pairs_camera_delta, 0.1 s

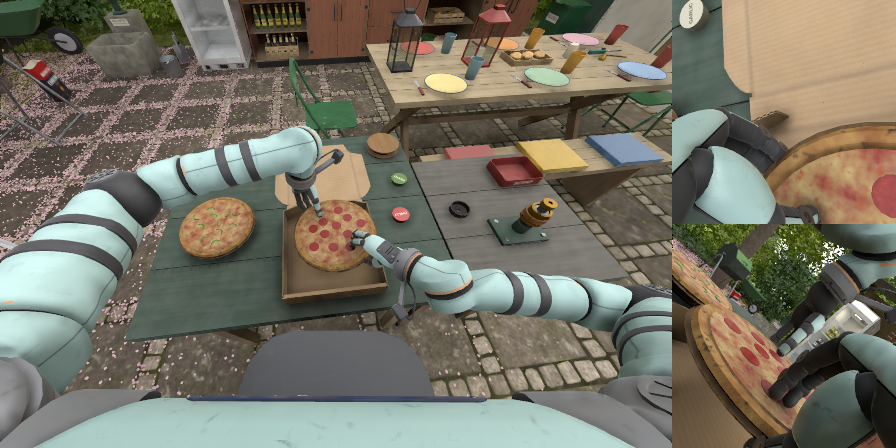R 55 64 518, -34 19 92, -61 -79 -6, 33, tips 13 13 105, 18 56 104, 3 61 105. L -57 -31 585, 35 78 52, 60 24 -76, 29, tips 13 -19 104, 18 -62 106, 4 -60 105. Base. Camera 568, 0 -56 -83

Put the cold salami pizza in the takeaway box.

R: position x=-2 y=+0 z=-2 rotation rx=+0.0 ry=+0.1 rz=-0.1 grip=-15 thumb thumb_x=+1 thumb_y=+8 thumb_z=-1 index index_x=+0 index_y=-1 index_z=+0 middle middle_x=+0 middle_y=+0 middle_z=+0 | L: position x=-2 y=+1 z=+0 rotation rx=+0.4 ry=-0.1 rz=+0.2 grip=-15 thumb thumb_x=+1 thumb_y=-3 thumb_z=-1 index index_x=-1 index_y=+7 index_z=-1 middle middle_x=+0 middle_y=+1 middle_z=+0 | base forward=+14 left=-23 turn_left=+1.4
